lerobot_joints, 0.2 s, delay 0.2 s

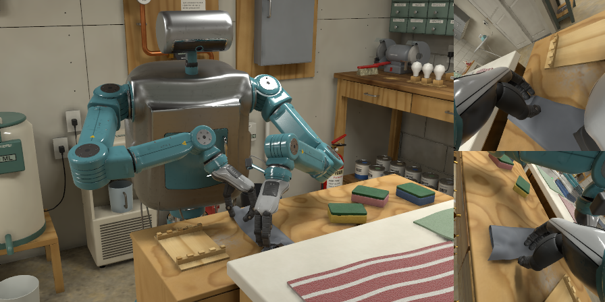R joints 85 20 -85 122 45 -75 53, 425 48 29, 1 0 -100, 66 75 0, 26, tips 15 26 124, 21 67 125, 4 67 125. L joints 63 23 -48 104 41 -83 20, 568 62 29, 0 1 -100, -82 58 0, 27, tips 15 -26 124, 21 -67 125, 4 -67 125. Torso joints 185. Base. Camera 1499 -328 560, -91 29 -30, 30 95 -1
{"right_j1.pos": 85.1, "right_j2.pos": 20.2, "right_j3.pos": -84.8, "right_j4.pos": 121.7, "right_j5.pos": 44.7, "right_j6.pos": -74.8, "right_j7.pos": 52.8, "right_grip.pos": 28, "right_thumb_x.pos": 15.1, "right_thumb_y.pos": 25.8, "right_thumb_z.pos": 124.3, "right_index_x.pos": 20.9, "right_index_y.pos": 67.3, "right_index_z.pos": 125.1, "right_middle_x.pos": 4.2, "right_middle_y.pos": 67.2, "right_middle_z.pos": 125.1, "left_j1.pos": 63.1, "left_j2.pos": 22.6, "left_j3.pos": -47.7, "left_j4.pos": 103.7, "left_j5.pos": 41.3, "left_j6.pos": -82.9, "left_j7.pos": 20.2, "left_grip.pos": 28, "left_thumb_x.pos": 15.3, "left_thumb_y.pos": -25.9, "left_thumb_z.pos": 124.2, "left_index_x.pos": 20.8, "left_index_y.pos": -67.5, "left_index_z.pos": 125.5, "left_middle_x.pos": 4.1, "left_middle_y.pos": -67.5, "left_middle_z.pos": 125.1, "t1.pos": 185.3, "forward.pos": 0.0, "left.pos": 0.0, "turn_left.pos": 0.0}

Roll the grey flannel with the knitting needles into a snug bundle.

{"right_j1.pos": 85.4, "right_j2.pos": 15.2, "right_j3.pos": -86.0, "right_j4.pos": 117.8, "right_j5.pos": 43.6, "right_j6.pos": -75.0, "right_j7.pos": 54.4, "right_grip.pos": 28, "right_thumb_x.pos": 15.5, "right_thumb_y.pos": 25.0, "right_thumb_z.pos": 124.2, "right_index_x.pos": 20.9, "right_index_y.pos": 67.3, "right_index_z.pos": 125.1, "right_middle_x.pos": 4.2, "right_middle_y.pos": 67.6, "right_middle_z.pos": 125.2, "left_j1.pos": 61.3, "left_j2.pos": 26.7, "left_j3.pos": -45.8, "left_j4.pos": 105.6, "left_j5.pos": 43.5, "left_j6.pos": -81.5, "left_j7.pos": 18.1, "left_grip.pos": 28, "left_thumb_x.pos": 15.7, "left_thumb_y.pos": -25.1, "left_thumb_z.pos": 123.9, "left_index_x.pos": 20.8, "left_index_y.pos": -67.4, "left_index_z.pos": 125.4, "left_middle_x.pos": 4.1, "left_middle_y.pos": -67.6, "left_middle_z.pos": 125.0, "t1.pos": 186.2, "forward.pos": 0.0, "left.pos": -0.1, "turn_left.pos": 0.0}
